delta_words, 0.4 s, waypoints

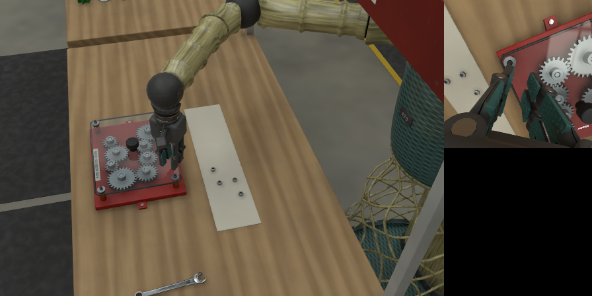R -134 989 953, 0 100 0, -91 0 42, 23. Base. Camera 1090, 0 71 71, 100 0 0

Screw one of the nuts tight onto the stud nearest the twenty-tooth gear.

R right 89 down 12 away 35 ccw 25 B500500500
